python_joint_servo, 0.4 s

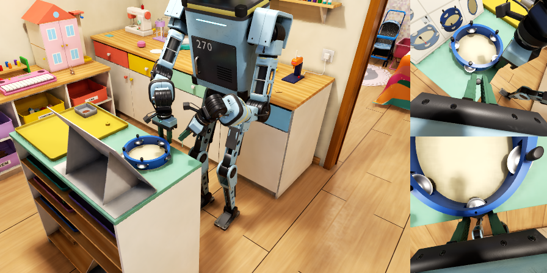R joints 47 -2 -51 74 27 -99 50, 438 13 810, 0 1 -100, 1 -100 -1, 39. L joints 25 7 -4 105 43 -94 -49, 470 147 898, 28 -58 -76, -90 -43 -1, 11. Torso joints 505. Base. Camera 1280 901 1608, -66 -52 -54, -63 78 3
right.servo_j([0.827, -0.043, -0.882, 1.290, 0.465, -1.734, 0.864])
right.gripper.move(0.039)
left.servo_j([0.444, 0.130, -0.064, 1.826, 0.743, -1.639, -0.852])
left.gripper.move(0.011)
torso.move(0.505)
base.move(0.000, 0.000, 0.000)

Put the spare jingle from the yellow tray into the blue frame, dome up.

right.servo_j([0.830, -0.043, -0.881, 1.290, 0.466, -1.737, 0.864])
right.gripper.move(0.052)
left.gripper.move(0.000)
